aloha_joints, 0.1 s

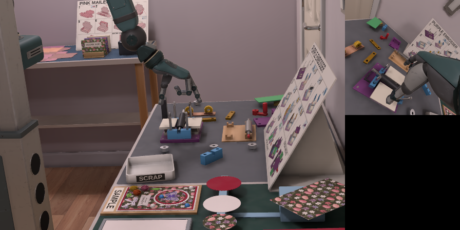R joints 83 46 118 -23 6, 140 -518 110, 6 -3 -100, 4 -100 3, 72, tips 15 -12 123, 15 105 124, 6 43 74. Torso joints 755. Base. Camera -1507 -859 591, 93 21 -30, 19 -98 -8
[1.453, 0.810, 2.062, -0.407, 0.098, 0.75, 0.015, -0.012, 0.123, 0.015, 0.105, 0.124, 0.006, 0.043, 0.074, 0.755, 0.000, 0.000, 0.000]

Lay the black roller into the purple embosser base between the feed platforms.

[1.459, 0.777, 2.077, -0.390, 0.093, 0.55, 0.015, 0.006, 0.125, 0.015, 0.087, 0.126, 0.006, 0.043, 0.074, 0.755, 0.000, 0.000, 0.000]
